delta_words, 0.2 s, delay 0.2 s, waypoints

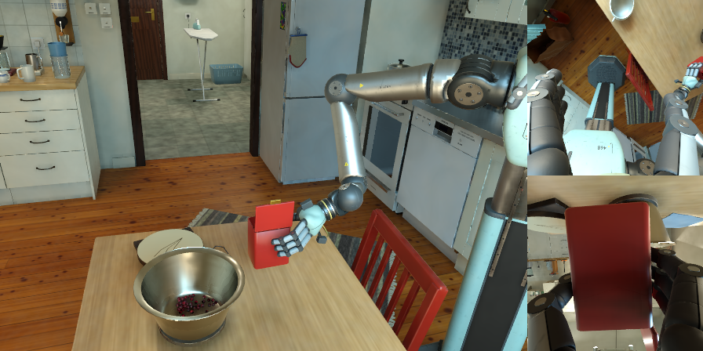R 51 634 929, -87 41 -26, 29 0 -96, 75, tips 0 -50 145, 23 43 147, 0 43 147, -23 43 147. L 472 160 603, 0 100 0, -87 0 48, 126, tips 0 76 145, 23 -74 147, 0 -74 147, -23 -74 147. Camera 1558, 1 43 90, 100 -3 0

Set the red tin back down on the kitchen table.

R left 4 down 55 near 4 tipnear 1 close 14t500513500i500492499m500493500r500493500 L right 1 down 1 near 1 tipaway 0
